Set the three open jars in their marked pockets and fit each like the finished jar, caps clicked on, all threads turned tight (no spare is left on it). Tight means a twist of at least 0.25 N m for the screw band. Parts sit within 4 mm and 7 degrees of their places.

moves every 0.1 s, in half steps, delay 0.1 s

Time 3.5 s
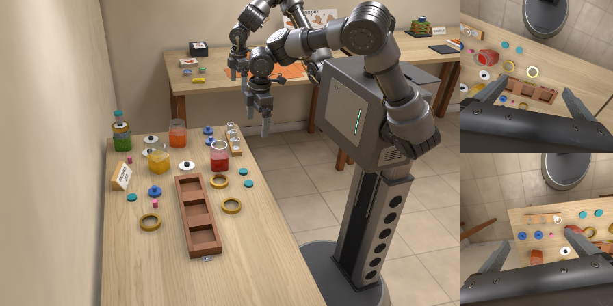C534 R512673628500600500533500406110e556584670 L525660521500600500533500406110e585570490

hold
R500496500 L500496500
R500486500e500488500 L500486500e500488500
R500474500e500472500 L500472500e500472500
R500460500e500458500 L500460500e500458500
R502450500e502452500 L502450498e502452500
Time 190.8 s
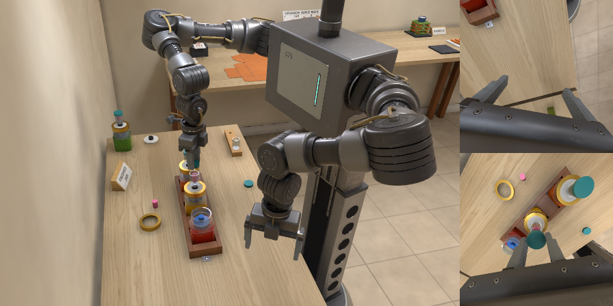C534 R474687506500600500533500594036e447593554 L528686415500600500595500470110e571587383

hold
hold
hold
R502514498504500510500
R504528496507500522500e524494437
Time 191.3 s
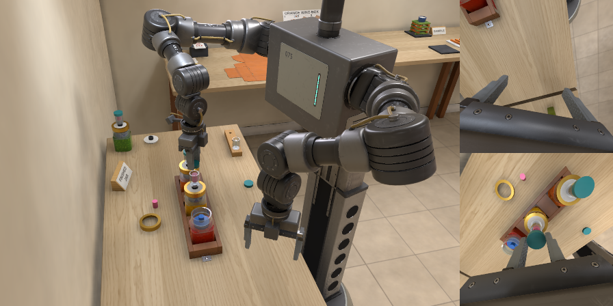C534 R474688506498600501534500594036e447593553 L528686415500600500595500470110e571587383

R506534496509500528500e539486413
R504526496509500526500e539488421
R502520500505500516500
R498514504
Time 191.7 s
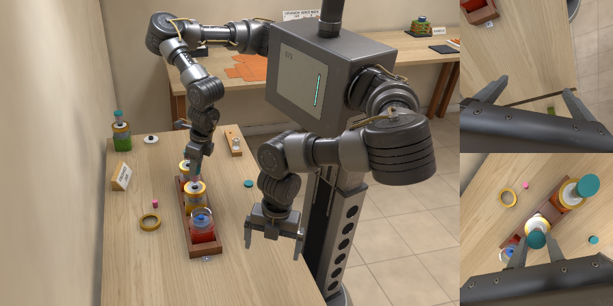C534 R475693505482598506533500594036e454592539 L529686415500600500595500470110e571587383

R488508508
R482504507500500496500
R488502506496500488500
R496502502493500478500
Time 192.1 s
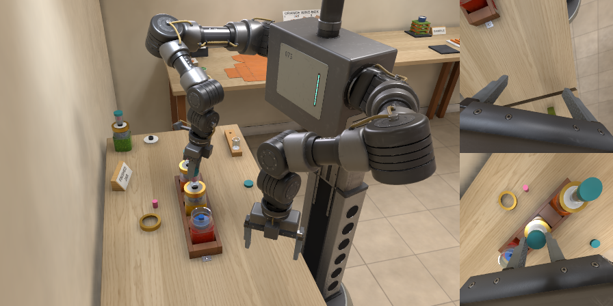C534 R472695507485599506533500594036e452593542 L528686415500600500595500470110e571587383

R498504500489500474500e468524569
R498506500489500474500
R502508500493500484500
R506510498
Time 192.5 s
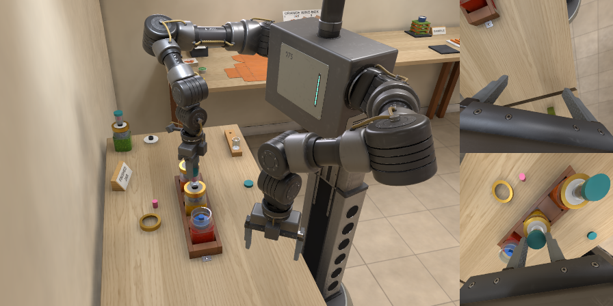C534 R472696506501600499533500594036e447597553 L528686415500600500595500470110e571587383

R510514496502500502500
R506516496
R502520498
R500526500
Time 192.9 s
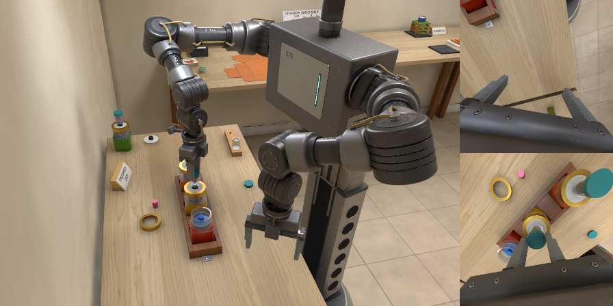C534 R474697506499600501534500594036e447598552 L529686415500600500595500470110e571587383

hold
R500522500
R500508500
R500496500
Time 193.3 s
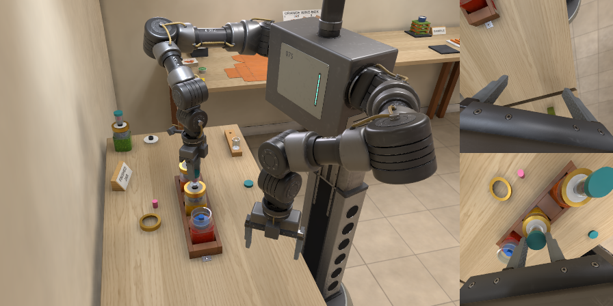C534 R474697506499600500534500594036e447599552 L529686415500600500595500470110e571587383

R500486500
R500476502
R500480502
R502490500
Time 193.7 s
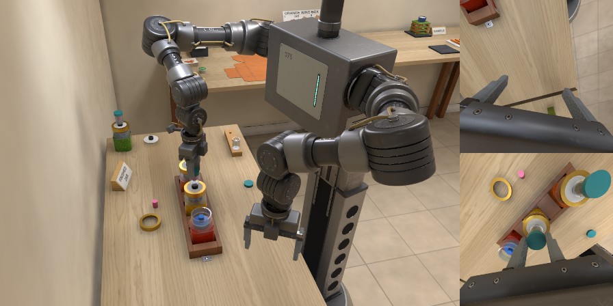C534 R474694506500600500533500594036e447596552 L528686415500600500595500470110e571587383

hold
hold
hold
hold
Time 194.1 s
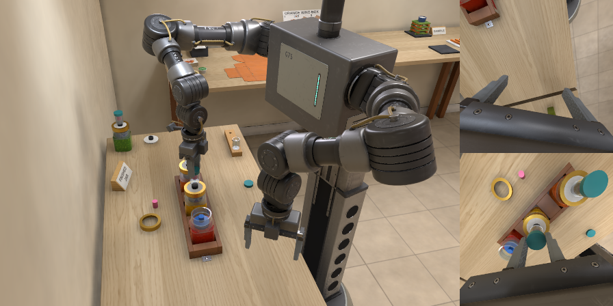C534 R474694506500600500533500594036e447596552 L528686415500600500595500470110e571587383

hold
R500498502
R500500502
hold
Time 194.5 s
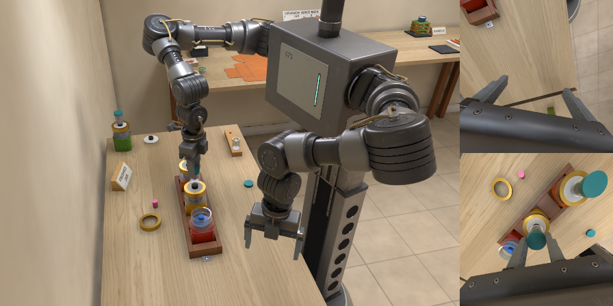C534 R474694506500600500533500594036e447596552 L528686415500600500595500470110e571587383

hold
hold
R500510498
R500518496
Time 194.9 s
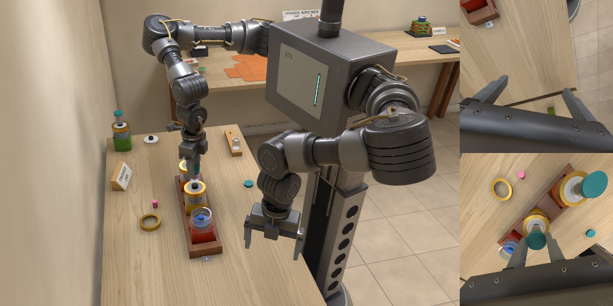C534 R474695506500600500533500594036e447597552 L528686415500600500595500470110e571587383

R500520498
R498512498
R498506498498500500500
hold
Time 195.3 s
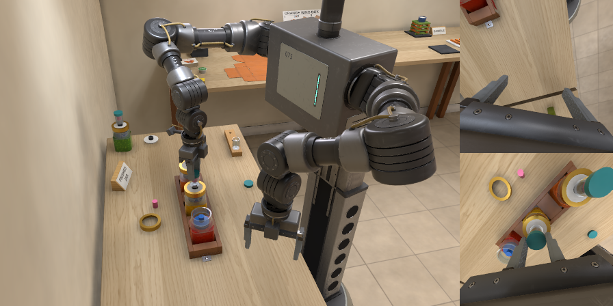C534 R474697506500600501533499594036e447599552 L528686415500600500595500470110e571587383

hold
hold
R500502498500500500513
hold
hold
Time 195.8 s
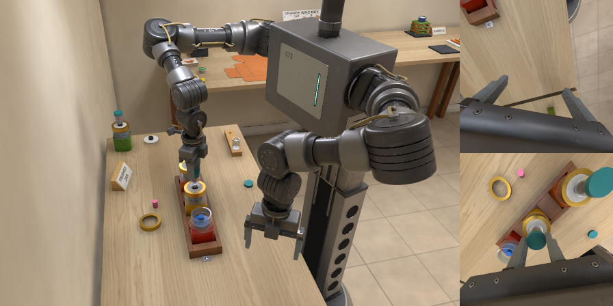C534 R474697506500600501533499594037e447599551 L528686415500600500595500470110e571587383

hold
R498494502
R498466508
R491438518
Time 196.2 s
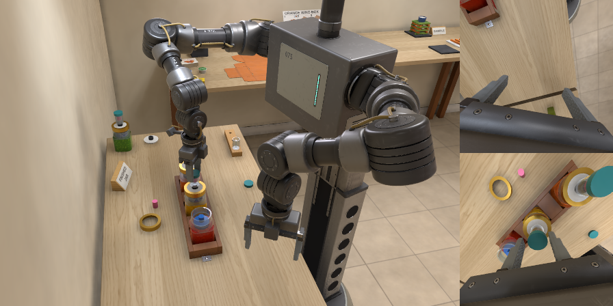C534 R473697506500600500533500594049e447597552 L528686415500600500595500470110e571587383

R476440549498498500500
R461460583500496500500
R450486608500496500500e480484615
R446500612500496500500e486492618
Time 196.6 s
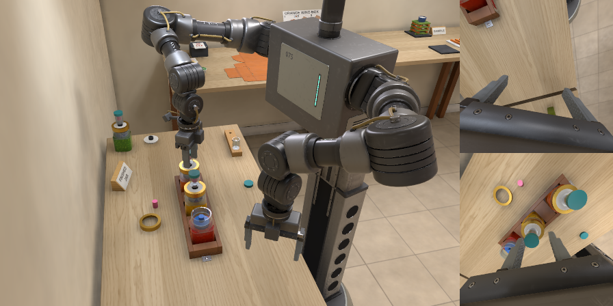C534 R468687516500600500532500595049e444591569 L529686415500600500595500470110e571587383

R446508614
R446512610500496500500
R450520606
R450530606502496500500
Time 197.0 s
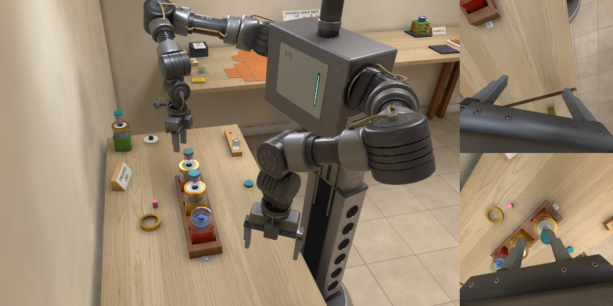C534 R457688539500600499530501596049e443593594 L528686415500600500595500470110e571587383

R450536604e516526607
R448542604502496500500e521526601
R448544604e527528599
R450544602500496502500e533542599
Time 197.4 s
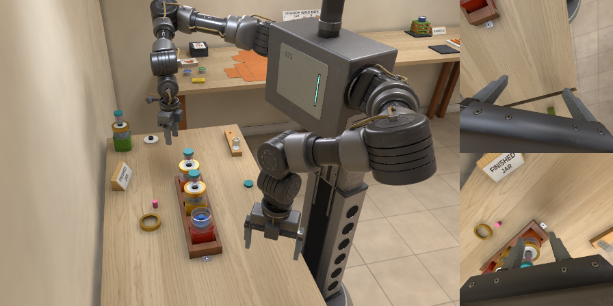C534 R448696559500600500527500596049e447598615 L528686415500600500595500470110e571587383

R450544604e537544593
R450542604500496500500e539540585
R450544604e536526567
R450546602500496500500e536530561 Le500498500
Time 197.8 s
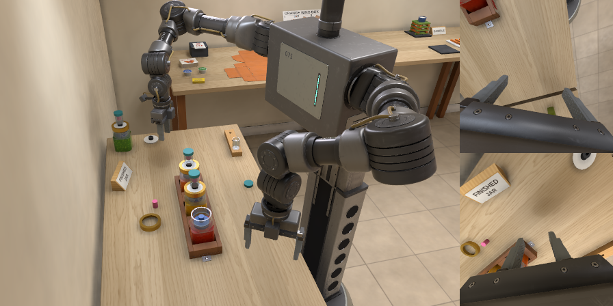C534 R438704579501600500525500597049e454606632 L528686415500600500595500470110e571587383

R448544602e534532553
R450544602500496502500e530530545
R450544602e525520533
R450542602500496502500
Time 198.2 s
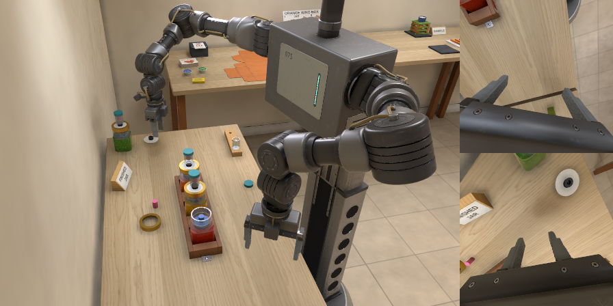C534 R428713600501600500523500597049e460611641 L528686415500600500595500470110e571586383

R450544602
R453544600502496502500
R459536587
R468528567
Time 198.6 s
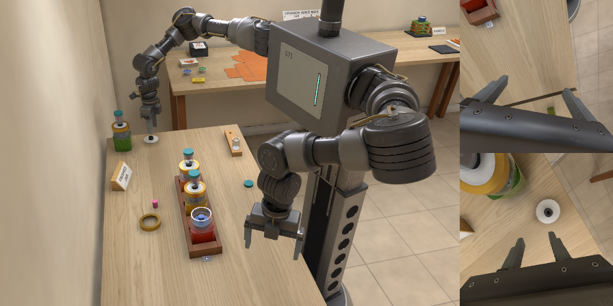C534 R418722620500600500521500598049e461615642 L528686415500600500595500470110e571586383

R481516537
R492506514
hold
hold
